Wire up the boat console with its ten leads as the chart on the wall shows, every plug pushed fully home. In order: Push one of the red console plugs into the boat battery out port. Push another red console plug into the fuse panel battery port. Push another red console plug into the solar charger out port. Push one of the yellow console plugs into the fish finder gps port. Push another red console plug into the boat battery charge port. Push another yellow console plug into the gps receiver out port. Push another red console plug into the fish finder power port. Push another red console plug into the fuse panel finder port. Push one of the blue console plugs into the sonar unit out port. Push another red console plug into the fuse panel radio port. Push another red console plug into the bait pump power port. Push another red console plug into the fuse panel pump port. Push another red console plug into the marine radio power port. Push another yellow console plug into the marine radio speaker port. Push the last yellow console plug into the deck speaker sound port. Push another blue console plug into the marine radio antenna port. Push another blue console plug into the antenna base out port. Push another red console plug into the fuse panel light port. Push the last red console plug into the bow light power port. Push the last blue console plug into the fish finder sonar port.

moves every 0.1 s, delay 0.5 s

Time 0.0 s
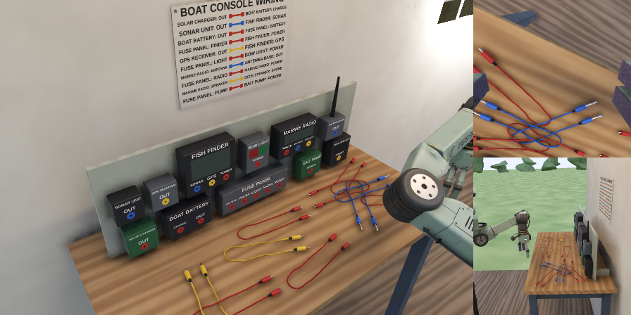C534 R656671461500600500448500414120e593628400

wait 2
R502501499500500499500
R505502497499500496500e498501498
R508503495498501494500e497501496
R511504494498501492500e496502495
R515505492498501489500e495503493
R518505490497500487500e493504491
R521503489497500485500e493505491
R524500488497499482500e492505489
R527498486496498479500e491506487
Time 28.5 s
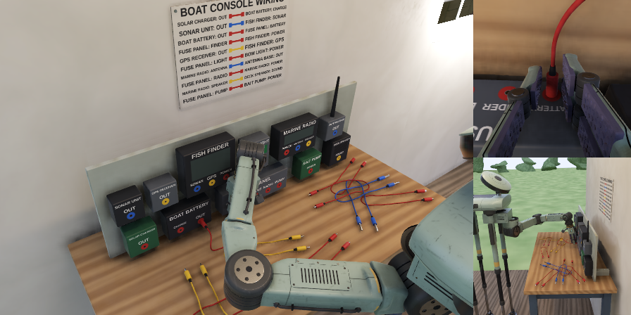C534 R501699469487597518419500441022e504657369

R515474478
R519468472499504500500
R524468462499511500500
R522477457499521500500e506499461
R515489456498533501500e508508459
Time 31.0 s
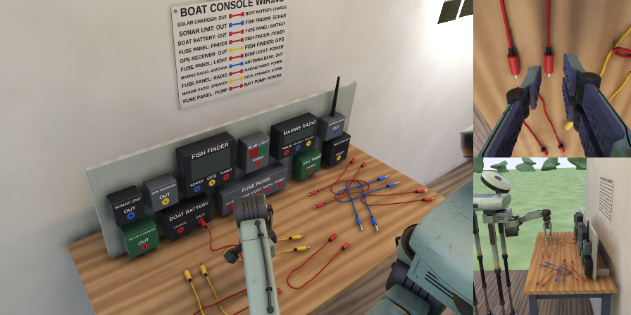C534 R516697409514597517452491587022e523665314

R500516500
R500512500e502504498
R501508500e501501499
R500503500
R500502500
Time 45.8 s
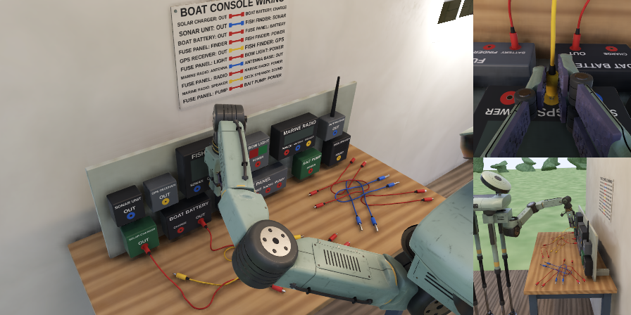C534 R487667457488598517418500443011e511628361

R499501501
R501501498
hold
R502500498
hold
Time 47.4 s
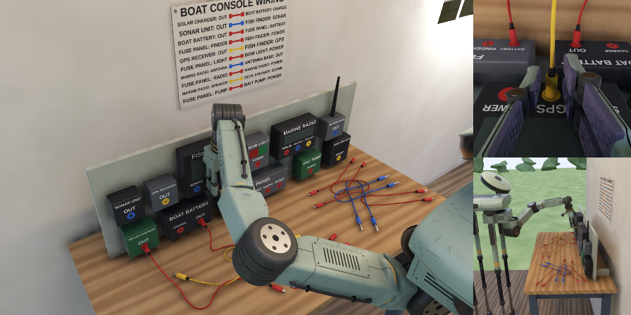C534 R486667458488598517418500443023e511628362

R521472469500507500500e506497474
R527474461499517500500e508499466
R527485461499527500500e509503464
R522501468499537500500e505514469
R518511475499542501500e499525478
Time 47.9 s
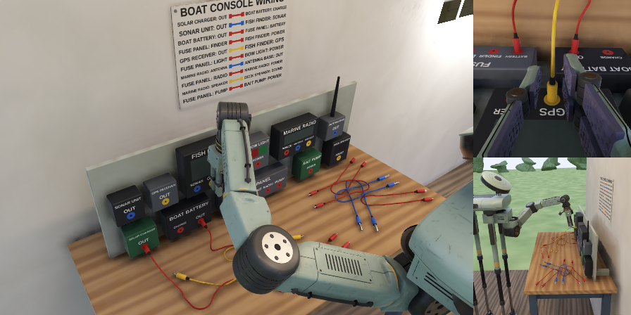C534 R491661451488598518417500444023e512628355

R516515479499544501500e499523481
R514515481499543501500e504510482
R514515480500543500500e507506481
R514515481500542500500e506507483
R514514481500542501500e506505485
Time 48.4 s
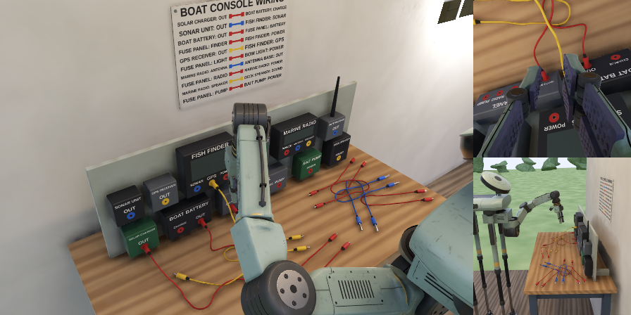C534 R504656433496598521400497495023e514634338

R514514480501543501500e506504487
R513514480501542500500e506503488
R513516480501542500500e508499487
R514518481501542501500e509495488
R514525481501542500500e506502490
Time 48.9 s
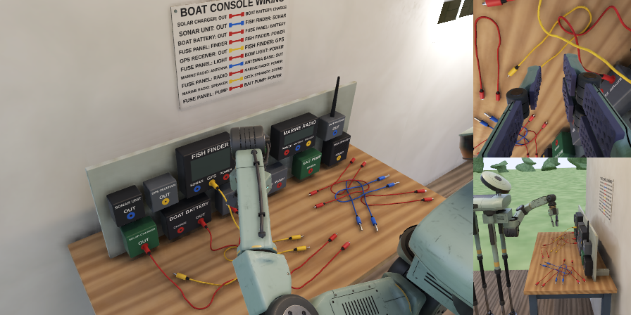C534 R512664422511598518428495569023e517638328

R512537482501541500500e504510490
R509544485501535500500e500521492
R507544489501527500500e497527495
R504537494501518500500e497524497
R502527497500510500500
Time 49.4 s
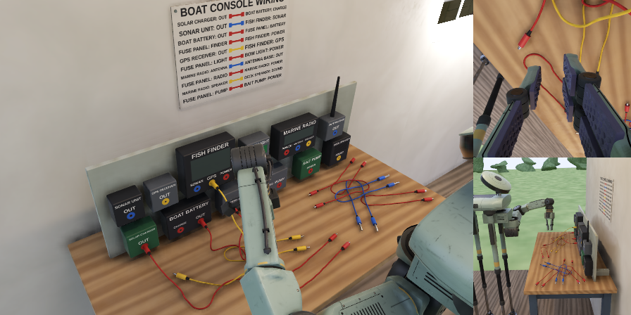C534 R519674411520598507499493600023e521639321

R501516498500505500500
R501506499500502500500
hold
hold
hold
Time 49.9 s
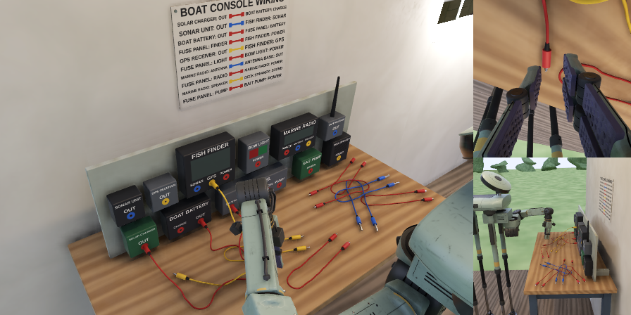C534 R522695406522597499542491590023e520651319

R500505500
R501511500500501500500
R502516499
R502517499500501500500
R501517499e501508497
R501515500e501504498
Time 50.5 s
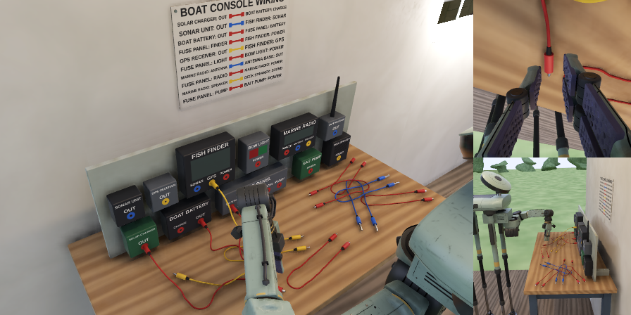C534 R523697406522597498544491589023e520652318

R500512500
R500508500
R500504500
hold
hold
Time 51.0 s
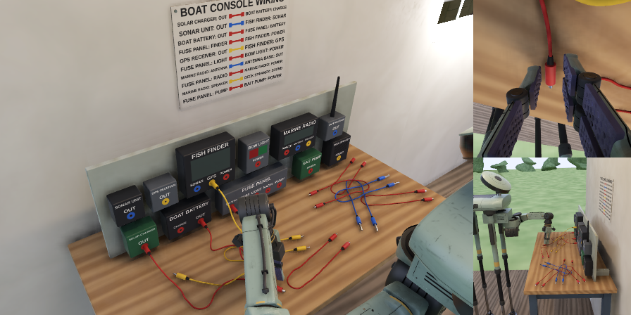C534 R523706405522597498545491589023e520657318

R500501500500500500477
hold
hold
hold
hold
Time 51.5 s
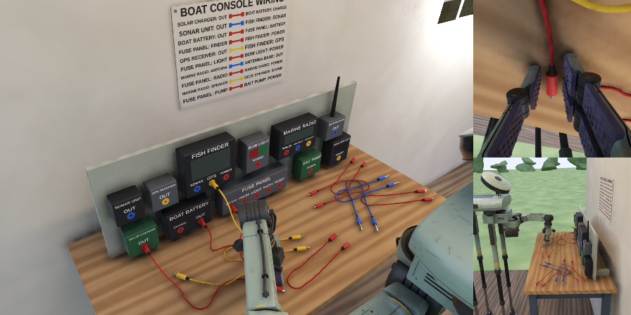C534 R523708406522597498545492589023e520658318

hold
R500501500
hold
R499497501
R497490501
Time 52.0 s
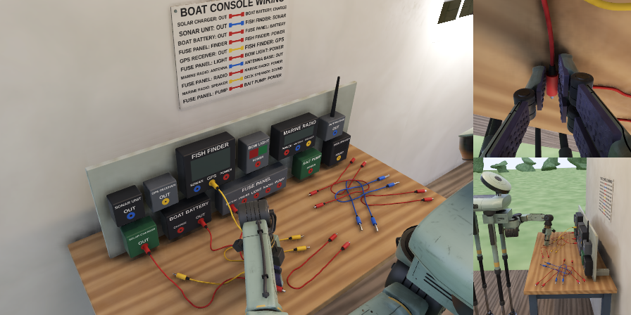C534 R523708406522597498545491589012e521658317

R493480503500497500500
R489471506500490500500e498482506
R483467509499480500500e499476505
R478466511499470500500e501473504
R475470512499465500500e502475504
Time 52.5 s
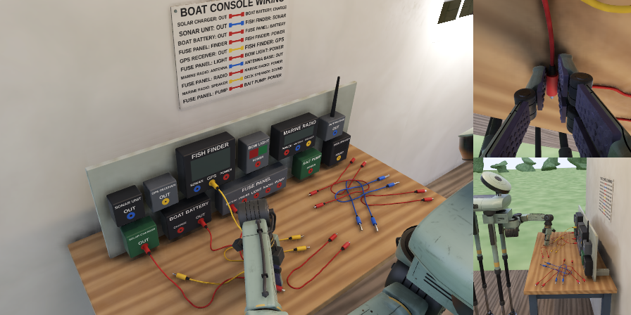C534 R523707406522597498545491589011e520658318

R474477513499461500500e503477503
R474486513499460500500e503481503
R473493513499461500500e502485503
R473497512499461500500e502485504
R473499512499459500500e503483504
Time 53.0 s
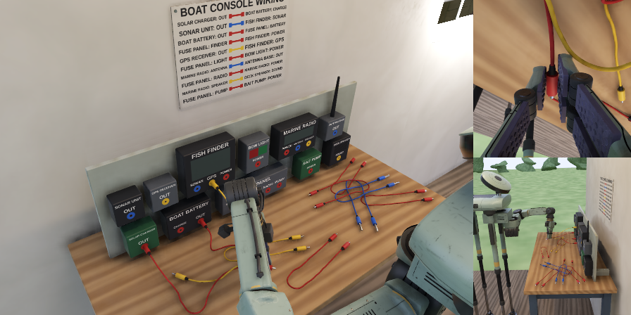C534 R514691410522597505511493599011e520648320

R473500512500459500500e502484506
R473501512500460500500e501486507
R473503512500460499500e496497509
R473506513500461499500e493504509
R473511512500460499500e493499513
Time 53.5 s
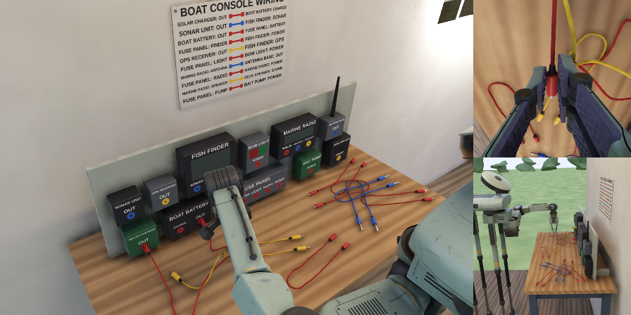C534 R498686418514598517435496576011e521636323

R474514512500460499500
R474516512500461500500e491505514
R473519513500462500500e489509516
R475519514501467500500e490505518
R477515516501475500500e491502520
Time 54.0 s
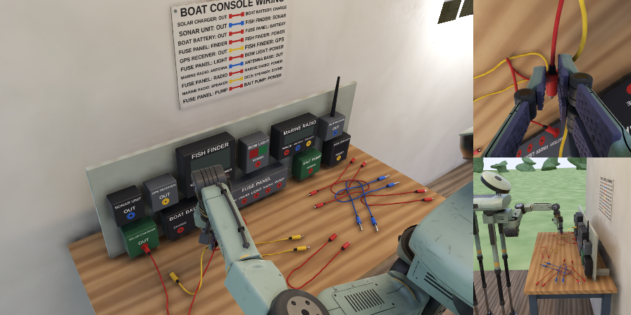C534 R483688425501598522400499510011e519633329

R481511517500484500500e491502522
R487507515500493500500
R492502510
R497500504
hold
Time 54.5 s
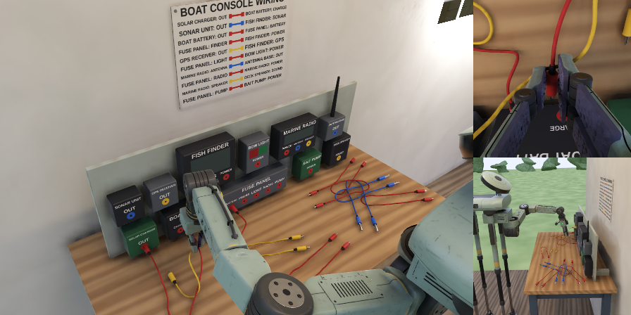C534 R470697433489598519414500448011e514635339

hold
hold
hold
hold
R497500506500499500500
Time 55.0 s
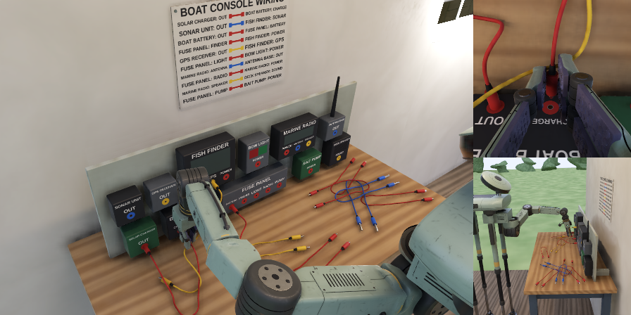C534 R466699437488598518418500443011e511636344

R494500511499498500500
R494501510
R496500507
R496499504
R497500504
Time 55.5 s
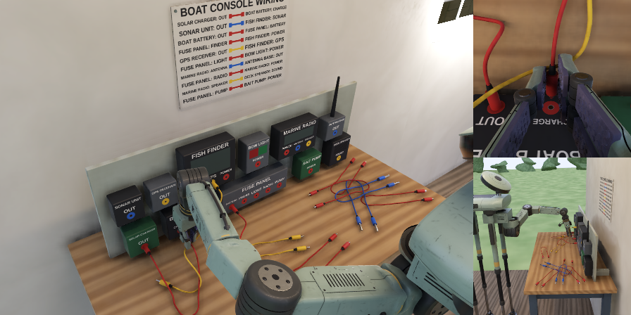C534 R465699438488598518418500443011e511636345

R496500506
R496500507
R495501507
R495501508
R495501507
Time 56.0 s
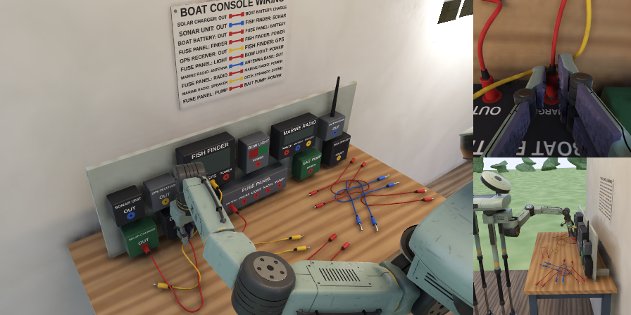C534 R463699442488598517419500442011e510637350

hold
R499501501e502497496
R501501499e502496495
R502500498
hold
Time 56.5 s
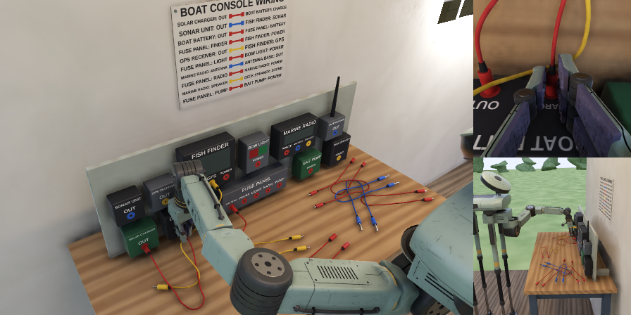C534 R462699443488598516419500442011e509638352

hold
R501500499500500499511
hold
hold
hold
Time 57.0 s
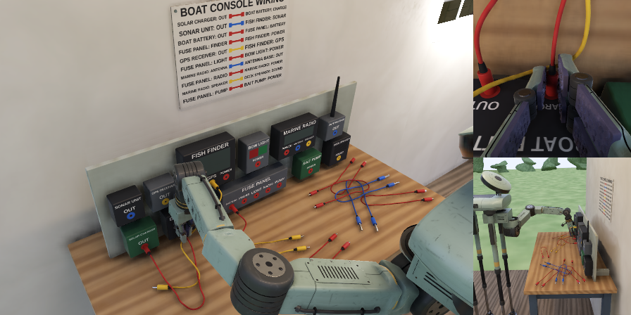C534 R462699443487598517419500442011e510637351

hold
hold
R503499496
R508496489
R511488483
R513479480e511485479
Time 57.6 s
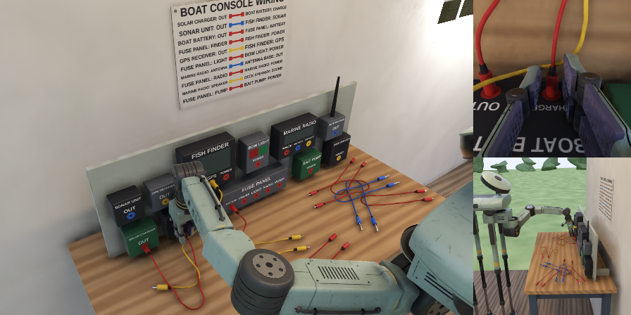C534 R462699443488598517419500442023e510637351

R515469479500500500500e511489478
R515457479500498500500e510494479
R510462473499491500500e508501479
R500482465498481501500e510500477
R486499463498472501500
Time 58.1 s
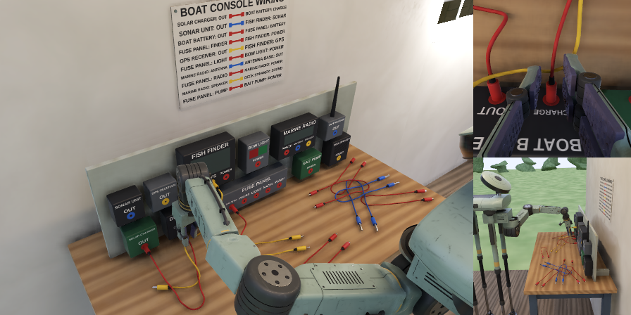C534 R467694436488598517419500441023e513633343

R471504467497465501500e500503498
R461508471496461501500e493506510
R459513474496461501500e492503515
R467519480497468501500e492503515
R478528488498480501500e492510510
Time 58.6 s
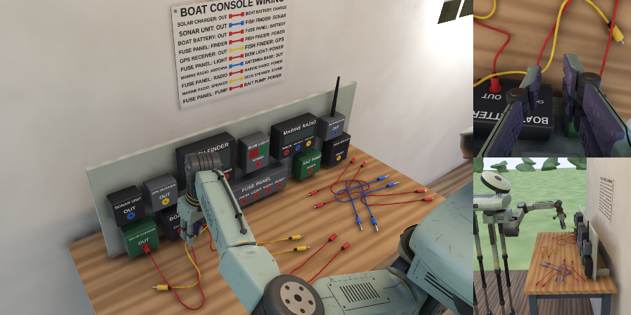C534 R468681420482598512437498422023e518631331

R487531495498490500500e493514506
R493525499499494500500e495511504
R496515500e498505502
R499506500e500502499
hold
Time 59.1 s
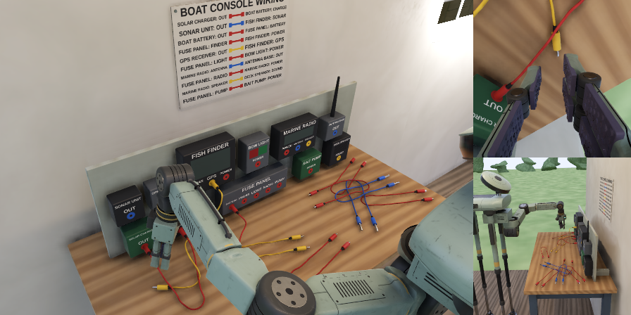C534 R450689407479598494493492401023e514635337

R500500500
hold
R499501498
R497503496
R496508495
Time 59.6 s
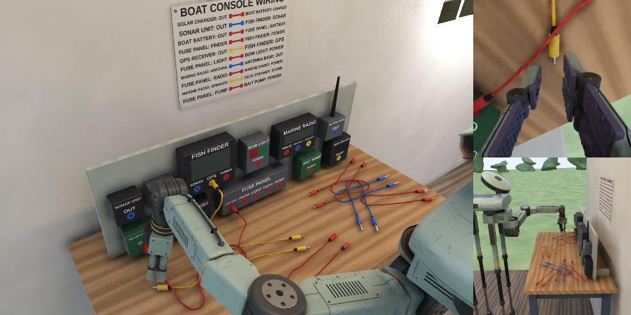C534 R448697407479598492498492400023e513638338

R497515497
R499518499
R500518500
R500515500
R500512500
R503508500e501500498
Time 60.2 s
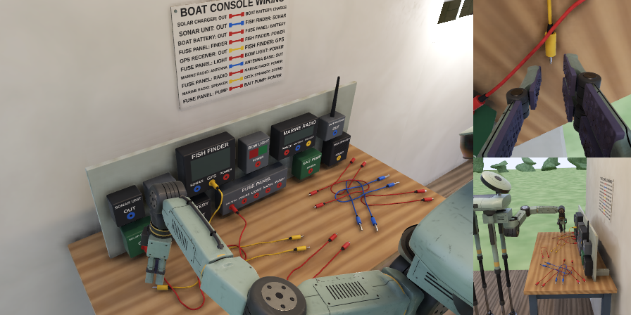C534 R447699406479598492498492400023e513641337

R506503500
R510501499
R513500500
R512501500
R510502500
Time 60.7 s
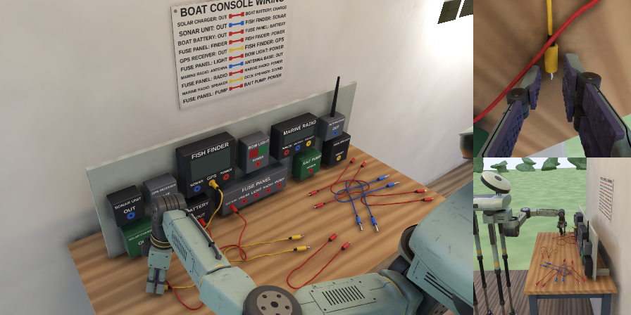C534 R447708406479598492498491400023e512644337

R506502500
hold
R501502500
hold
hold
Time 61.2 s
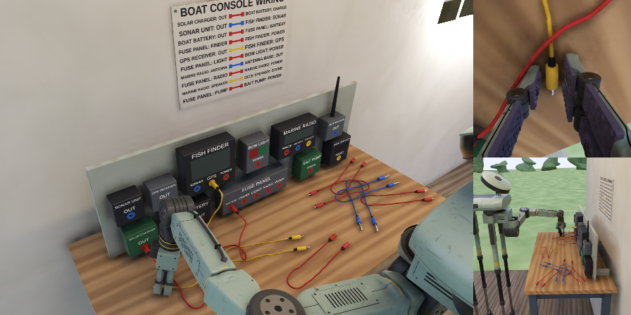C534 R453708405479597492498492400023e514643334

R501502500499500500477
hold
hold
hold
hold
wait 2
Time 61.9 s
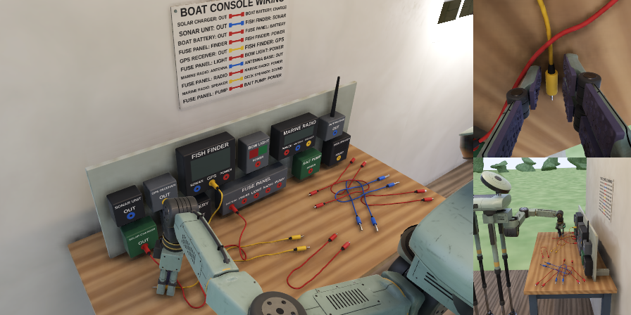C534 R454708405479597492498491400019e514643333

hold
R495499501
R488496501
R484486501501501500500
R486471501501503500500e501486506
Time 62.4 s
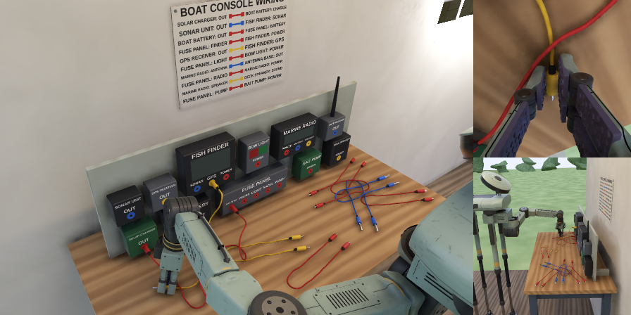C534 R454708405479597491498491400012e514643333

R493456501501509500500
R501446501501516500500
R507443506502524500500e509480494
R513445515503531500500e507482497
R519453528503536499500e502489504
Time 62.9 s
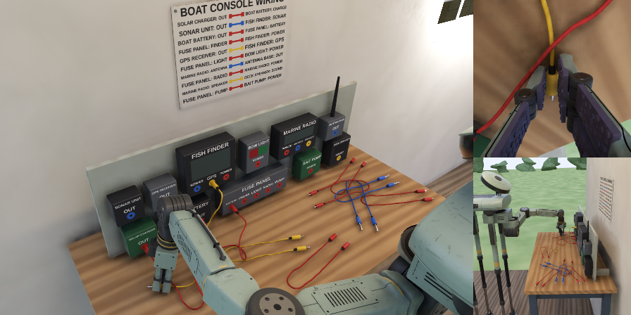C534 R449704406479598492497492400011e513641336

R524466539503538498500e496497512
R521479543503534498500e492502519
R513488540502527498500e490503524
R504494533501517499500
R496499523501508500500
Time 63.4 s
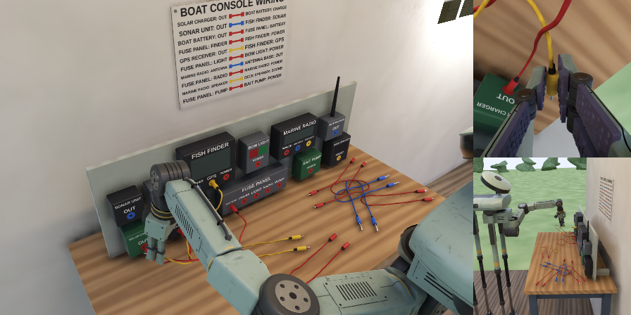C534 R451678409478598504462495408011e516632334

R494502512
R496501505
R499500501
hold
hold
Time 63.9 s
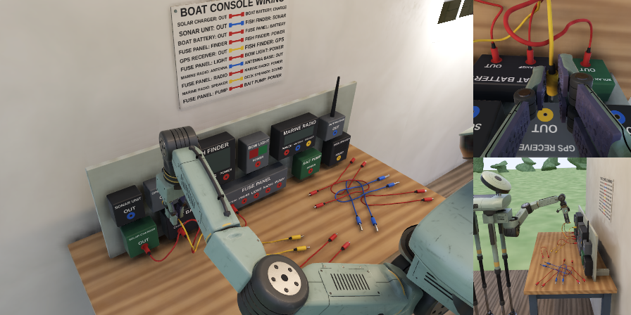C534 R460666431487598517418500443012e512632347

R498500502
R497500505
R496500506
R497500505
R498500504
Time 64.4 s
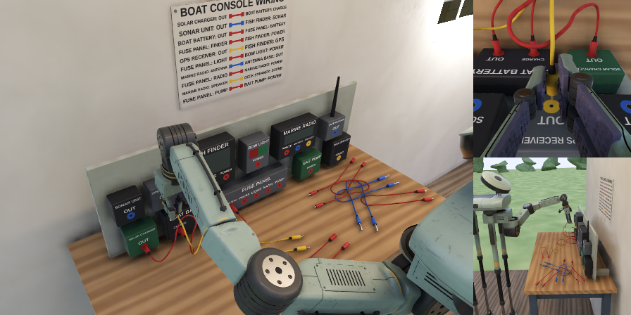C534 R458667433487597518418500443012e511633348

R498500503
hold
hold
R499500500
hold
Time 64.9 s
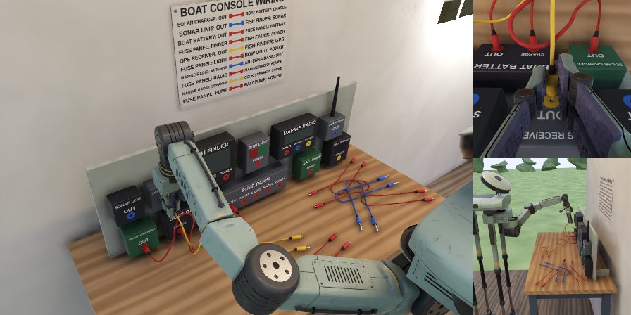C534 R457667435487598518418500443012e511633351

R499500501500500500500
R498500503
R497500505
R496500506
R495501507
R495501506
R495501507
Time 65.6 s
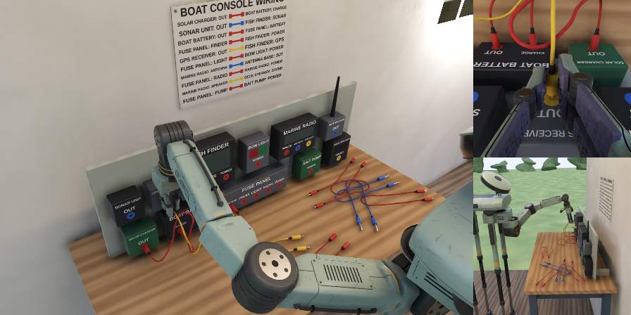C534 R456667436488598518418500443011e510633352

R495501507
R497501505
R500501501e502497496
R502501498
R502500497
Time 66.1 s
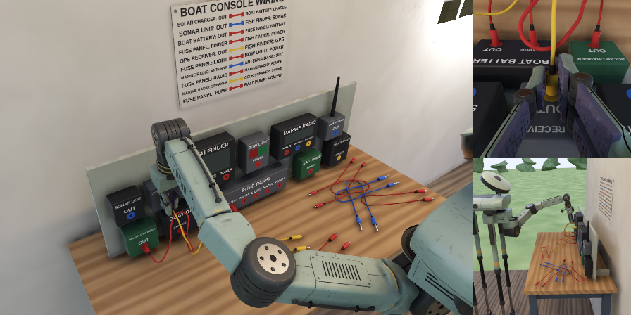C534 R455667437488598517418500443011e510633355

hold
R502500498
hold
hold
R502500498499500499511
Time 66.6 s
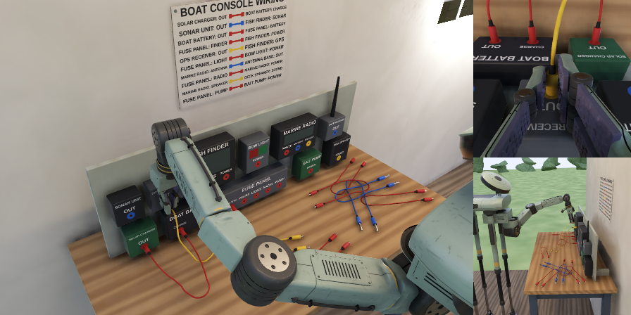C534 R455667438487597518418500443011e510633354

hold
hold
hold
R501500499
R505495493
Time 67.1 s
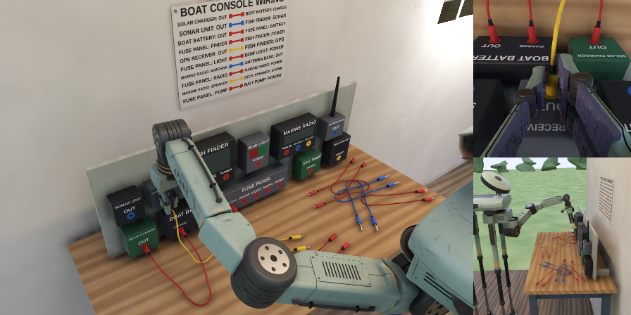C534 R455667438487597518418500443014e510633354

R509489486
R514481479500501500500
R519475474500502500500e512488474
R525474468500505500500e515487468
R533477466500509500500e517492463
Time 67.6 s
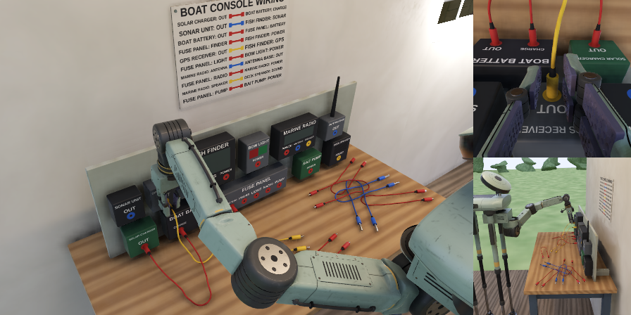C534 R456666436487598518418500443023e511632353

R545489479499515500500e514499468
R555503497499520500500e508506478
R558511510499522500500e503508487
R558513515499522500500e500507494
R558513517499522500500e497508500
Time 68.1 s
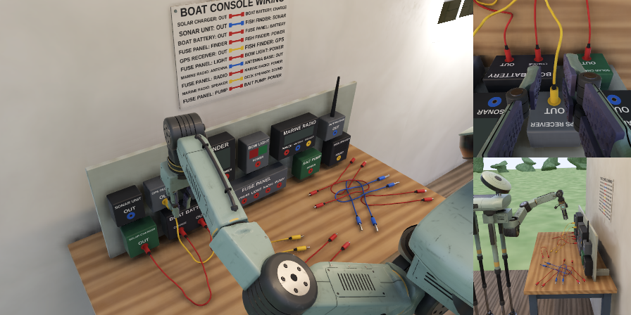C534 R468654421487597519414499449023e517627337

R558513518499522500500e494509504
R557515518499522500500e493508507
R557516518500522500500e492507510
R558516518500522500500e490508514
R557516517500521500500e489507518
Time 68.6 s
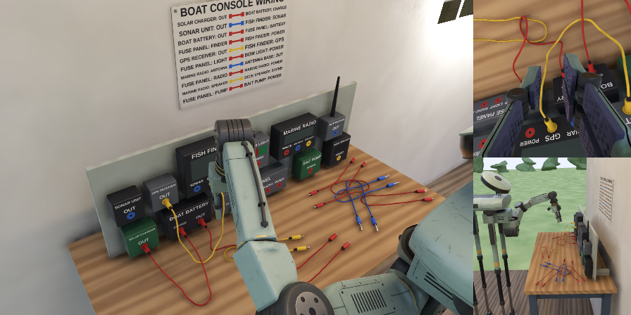C534 R495657424492597521402496482023e520630329

R556516517500522500500e489504522
R557517517500522500500e488503527
R556521517501521500500e489503532
R553526517501520500500e488506534
R545533514501517500500e490508533
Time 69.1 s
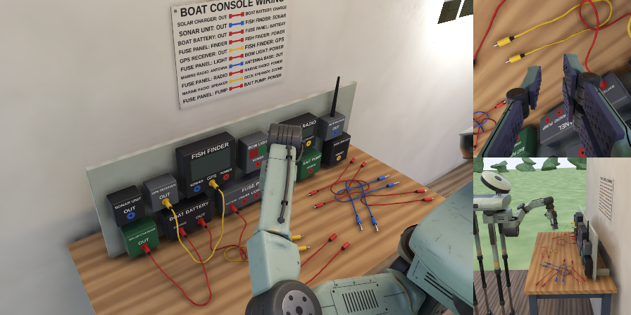C534 R529667434499598522403494525023e515634336

R539540512501515500500e491511531
R532540510501513500500e492513528
R524534508501510500500e494512523
R517526506500507500500e495508517
R511517504500504499500
